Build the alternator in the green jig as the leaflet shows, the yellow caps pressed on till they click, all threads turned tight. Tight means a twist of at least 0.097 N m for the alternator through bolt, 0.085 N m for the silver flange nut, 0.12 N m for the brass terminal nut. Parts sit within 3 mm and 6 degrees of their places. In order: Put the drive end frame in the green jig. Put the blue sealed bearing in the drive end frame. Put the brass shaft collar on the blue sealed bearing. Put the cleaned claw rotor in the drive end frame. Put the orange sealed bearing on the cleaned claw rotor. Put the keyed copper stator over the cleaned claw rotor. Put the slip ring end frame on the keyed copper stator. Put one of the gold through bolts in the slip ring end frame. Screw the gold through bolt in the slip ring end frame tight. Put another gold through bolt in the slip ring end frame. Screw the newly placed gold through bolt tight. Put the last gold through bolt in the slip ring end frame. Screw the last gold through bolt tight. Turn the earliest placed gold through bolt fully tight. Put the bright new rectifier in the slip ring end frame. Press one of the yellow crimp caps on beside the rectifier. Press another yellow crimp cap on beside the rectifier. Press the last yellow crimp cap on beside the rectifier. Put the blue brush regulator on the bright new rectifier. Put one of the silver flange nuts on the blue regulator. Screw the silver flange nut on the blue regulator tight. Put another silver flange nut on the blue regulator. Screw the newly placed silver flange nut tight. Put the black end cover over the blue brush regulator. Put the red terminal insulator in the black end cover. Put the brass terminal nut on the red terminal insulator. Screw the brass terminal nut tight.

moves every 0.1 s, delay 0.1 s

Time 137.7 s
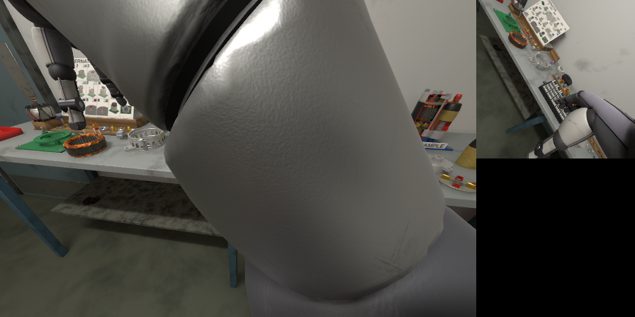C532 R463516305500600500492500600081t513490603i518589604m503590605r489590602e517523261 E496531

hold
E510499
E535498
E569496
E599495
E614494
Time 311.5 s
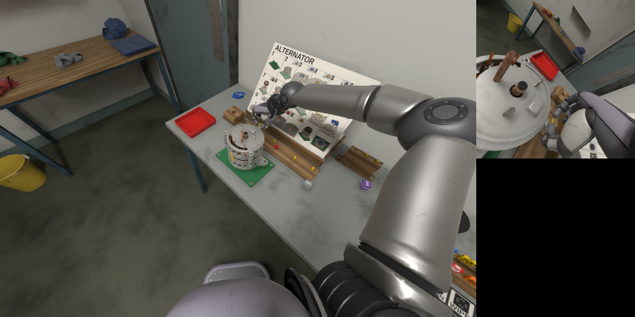C555 R524617370501600499431501572008t514523590i515551591m505537556r492534550e579550296 E494554

R498498498500443501500t500504501i500496501m500500506r500500505
R498499498500463502500
Rt501505500i501495500
R499499498t501502500i501495500
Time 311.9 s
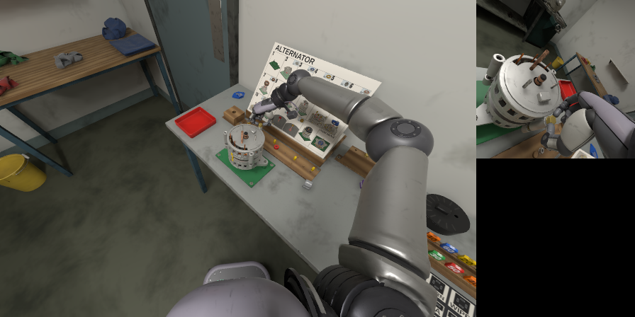C555 R524617371500600500402500518006t514525591i515550592m505536561r492534555e576563301 E494554

Rt501502498i501497498
Rt501507496i502492495m500500498r500500498
Rt501512494i502488492m500500497
Rt501512494i502488492r500500497
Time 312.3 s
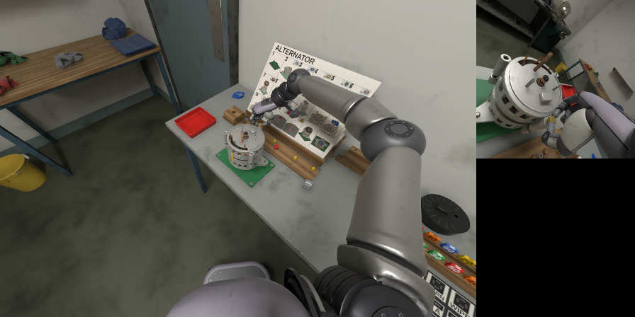C555 R524617370500600500401500514004t515526590i516548592m505537562r492534555e575563302 E494554

R500499499501514499500t501513494i501487492m500500497e511496493
R500499499501536499500m500500497r500500498
R500499499501553500500r500500498
R500499499501559501500m500500497r500500498
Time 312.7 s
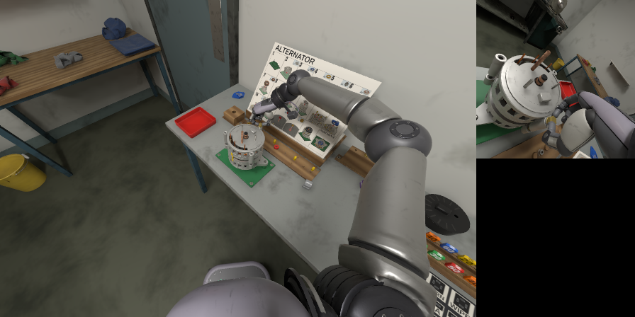C555 R524617371501600500403501526003t515527590i516548592m505537558r492534552e578562301 E494554

R499499498501558501500e493449485
R497500497500557501500m500500498r500500498e465434489
R497500497500556501500e433425491
R499499498500541501500t502507497i501492496
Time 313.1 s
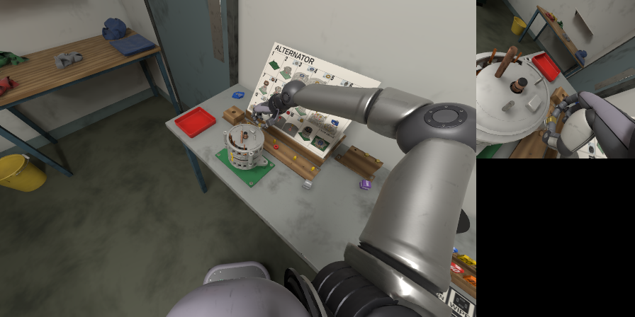C555 R524617371501600500439501579003t514527590i517548592m505537555r492534550e577547295 E494554

R499499499500508500500t502501500i500499500m500500501r500500501
R499499499500476499500t502498500i500501500
R500499500500454499500t502497500i500503500
R504499502501445500500t500496500i499506500
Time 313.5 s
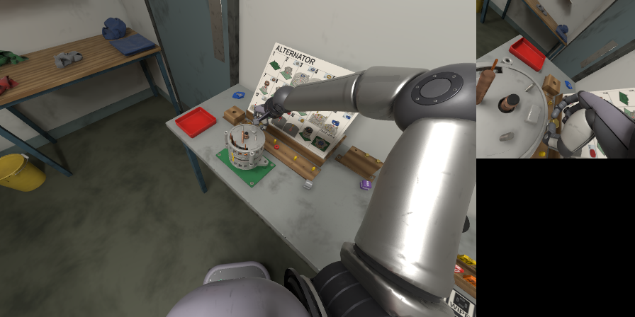C555 R524617370500600499458501591003t514526590i517547592m505537555r492534550e570537295 E494554

R503498502501441500500t500496500
R501498500500436501500
R499498499500439501500t500505500i499495500m500500507r500500506
R498499498500456502500t500505500i499495500
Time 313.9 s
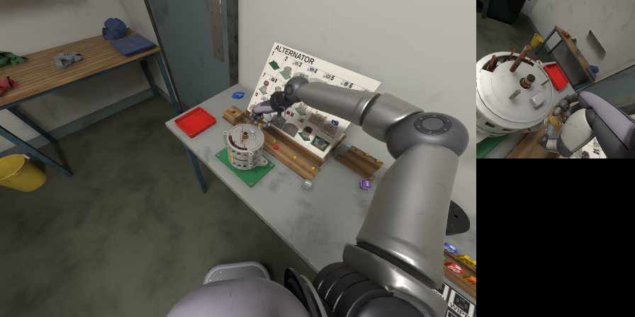C555 R524617371502600499413502549010t514522590i516553592m505537555r492534550e579557298 E494554

Ri500495500
Rt501500500i500498500
R499498498501498500500t501503498i501496497r500500499
Rt501508496i502491494m500500497r500500497
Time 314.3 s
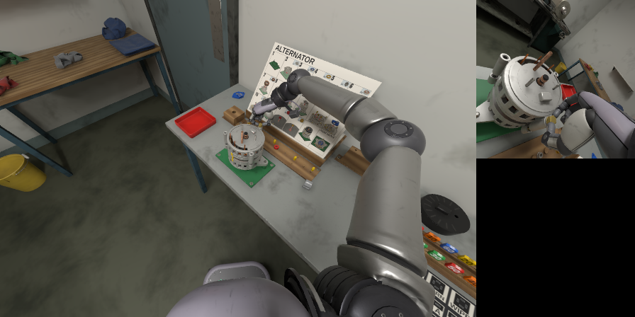C555 R524617371500600499401500514004t514526591i515549593m505537562r492534556e575563302 E494554

R499499499t501512494i502488492
Rt501511495
R500499499500509499500t501512495i501487493m500500497r500500498
R500499498500529499500r500500498
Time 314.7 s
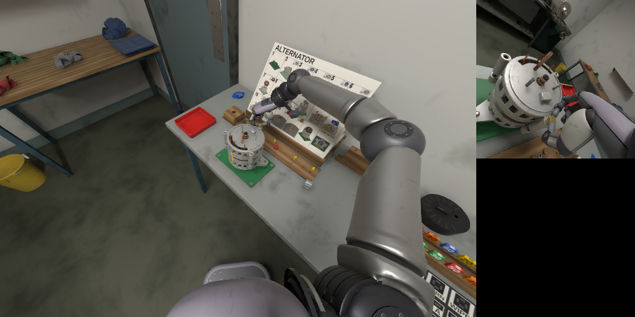C555 R524617371500600500401500513003t515527590i519547592m505537559r492534553e575563302 E494554

R500499499500549499500m500500497r500500498e523474479
R500499499501559500500t502513494i501487492m500500497r500500498
R499500499501561501500
R498500498501558501500m500500498r500500498
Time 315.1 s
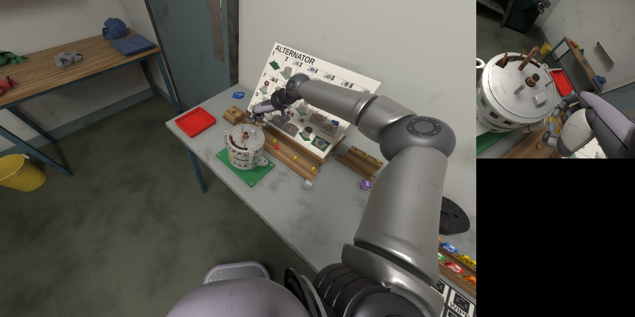C555 R525617371502600500415502552003t514527590i516547592m505537556r492534551e580557298 E494554

R497501498500556501500e440426490
R499500498500547501500t502509496i502491495
R499500498500517501500t501503499i500497499r500500501
R498500498500483500500t501499500i500501500m500500501
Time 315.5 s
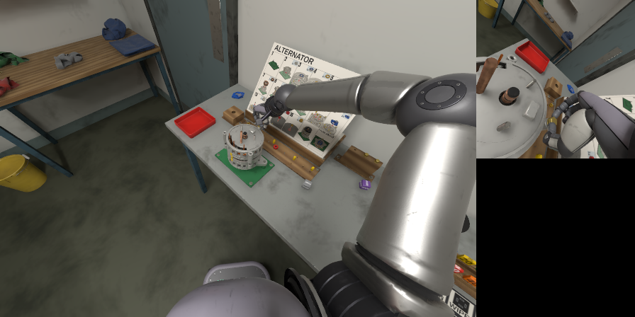C555 R524617371500600500461501592003t513526590i515548592m506537554r492534549e566536294 E494554

R499500499500457500500t501497500i499502500
R503499501500446500500t501496500i500504500
R504498502501442500500t500495500i499505500
R501497501500437500500t500497500i499505499m500500501
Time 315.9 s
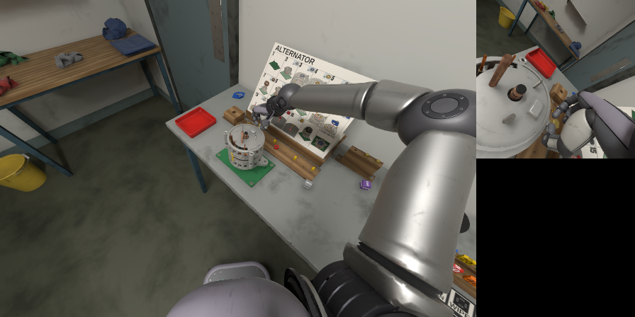C555 R524617370501600499436501577007t514524590i515549592m506537555r492534550e577547296 E494554

R499498499500437501500t501505500i501494499m500500507r500500505
R498498498500452502500t501505500i501494499
Ri501495500
Ri500500499
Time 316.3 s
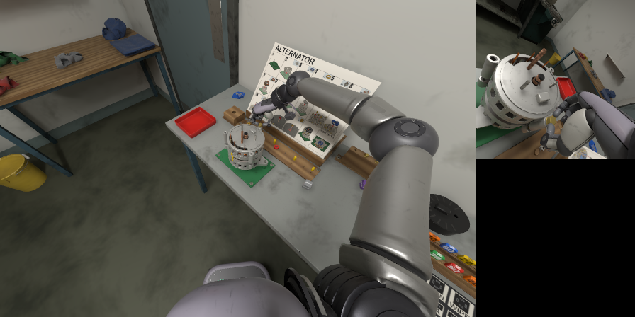C555 R524617371501600499403501522005t514525590i515549592m506536560r492534554e576562301 E494554

Rt500503498i501495497
Rt501508496i502490494m500500497r500500498
R499499500501505499500t501511495i502487493
R500499500501525499500i502488493r500500498
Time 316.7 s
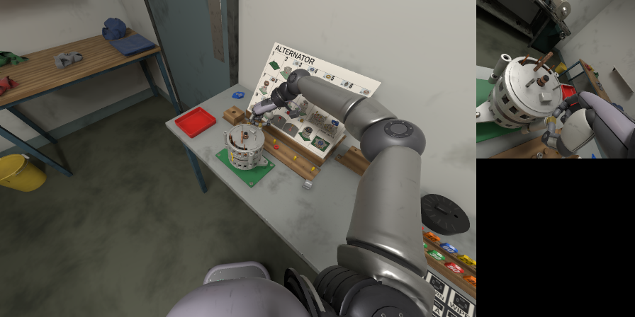C555 R524617371500600500401500513003t515526590i516548591m506537561r492534555e575563302 E494554

R501499499501546499500t501512495i501487493m500500497r500500498e523477481
R501500499500559500500r500500498
R500500499500561501500m500500497r500500498
R499501498501559502500t501513494m500500497r500500498
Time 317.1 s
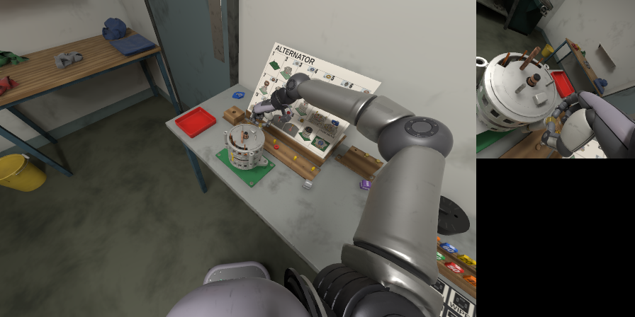C555 R525617371502600500413502549003t515526590i516547592m506537557r492534552e580557298 E494554

R498501497501557501500
R499501497501551501500t501510495i501490494
R499501498500522500500t501503499i500496498m500500501
R498500499500488500500t502499501i499501500r500500501
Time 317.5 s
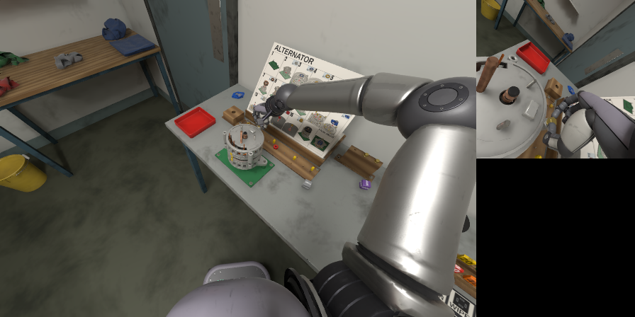C555 R524617371500600500459500591003t513526590i518547592m506537555r492534550e568537294 E494554

R499499500500461500500t502497501i496503500
R503499501500448500500t502496500i499504500
R504498502501443500500t500495500i499505500
R502498501500437500500
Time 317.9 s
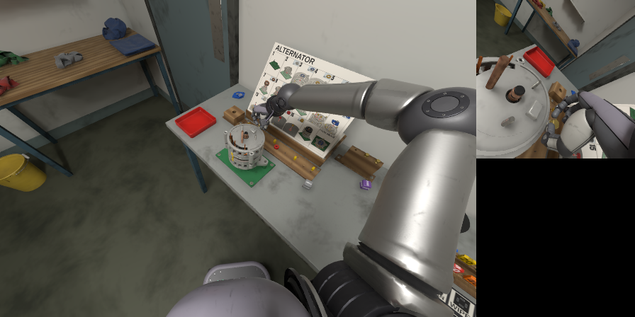C555 R524617371501600499439501580006t514524591i516549592m506537556r492534551e577546296 E494554

R499498499500435501500t500501500i499505500m500500503r500500502
R498498498500448502500m500500505r500500503
R498499498501469502500i499502500r500500503
R499499498501487501500m500500504r500500503
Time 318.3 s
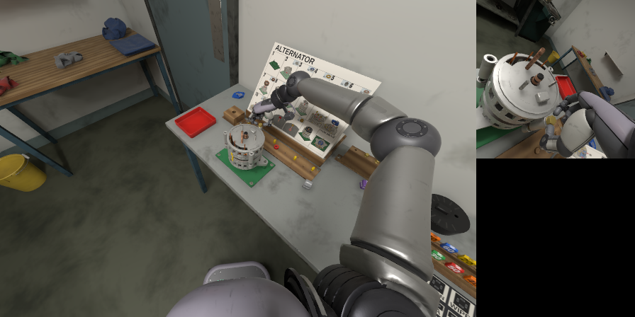C555 R524617371501600499403501524010t514522591i515554592m506537558r492534552e577562301 E494554

Rt500501500
hold
hold
R499500499500494500500
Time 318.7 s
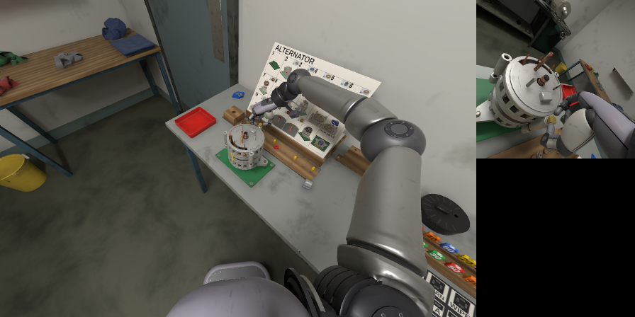C555 R524617371500600500401500513009t514524591i515555592m506537562r492534555e575563302 E494554

R499499499500489500500t500504500i500495500
R498499498500489500500
Rt500504500i500495500
Rt500498500i501494500
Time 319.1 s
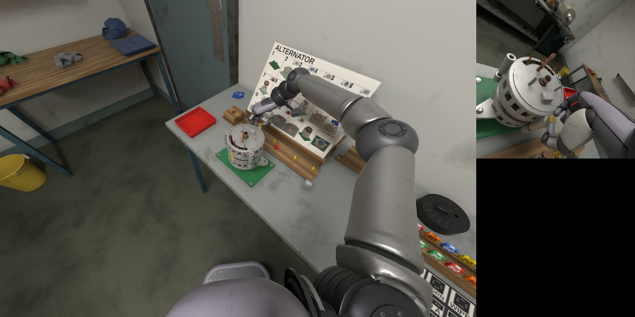C555 R524617371500600500400500505005t514526591i515551592m506537562r492534555e573564303 E494554

Ri501494500
Rt500500499i500498499
Rt501507497i501495496m500500498r500500498
Rt502513494i502491493m500500497
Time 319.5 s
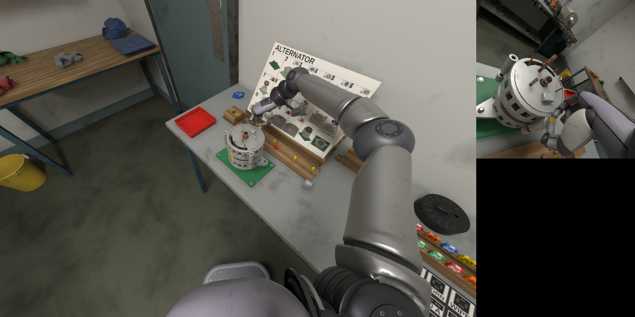C555 R524617370500600500400500502005t514524591i515547593m506537562r492534555e572565304 E494554

R500499499500504500500t502513494i502490493r500500497
R500499500500525499500t502513494i503488493m500500497
R500499499500547499500t501513494m500500497r500500498e530479479
R500499498501561500500r500500498
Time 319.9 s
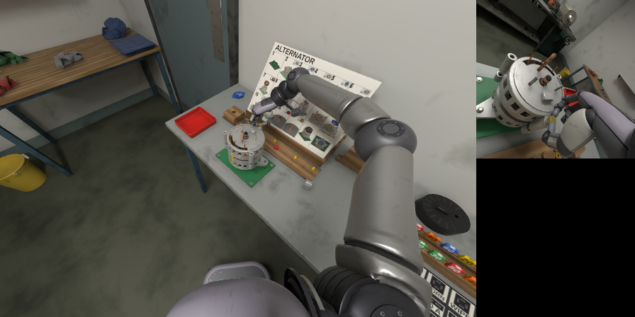C555 R524617370500600500400500509003t515527590i517548592m506537559r492534553e574564303 E494554

R500499499501562501500i503487492m500500497r500500498
R499499498501559501500
R497500498501556501500m500500498r500500498
R497500497501554501500m500500498r500500498
